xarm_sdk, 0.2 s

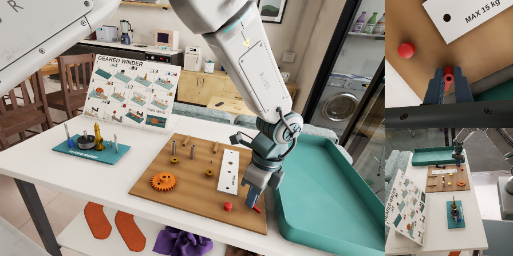R 497 -357 30, 0 0 -100, 96 -27 0, 14. Camera 100 -329 406, 82 33 -46, 42 -90 10
arm.set_servo_cartesian([497.2, -357.4, 29.8, -180.0, -0.2, 74.2])
arm.set_gripper_position(105)

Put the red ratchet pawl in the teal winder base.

arm.set_servo_cartesian([497.6, -335.5, 48.9, -180.0, -0.2, 68.0])
arm.set_gripper_position(54)
